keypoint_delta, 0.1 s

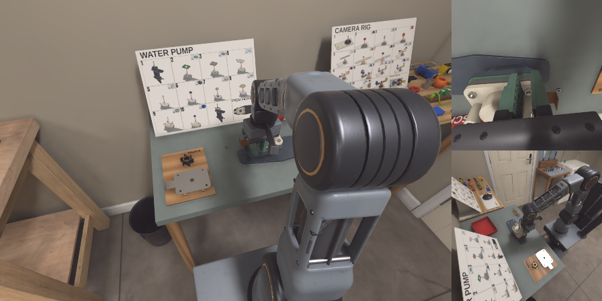R 100 494 453, 0 100 0, -94 0 -35, 14. Base. Head -14 49. Camera 590, 0 75 66, 100 0 0

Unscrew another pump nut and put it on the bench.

R500500500510500503492500497
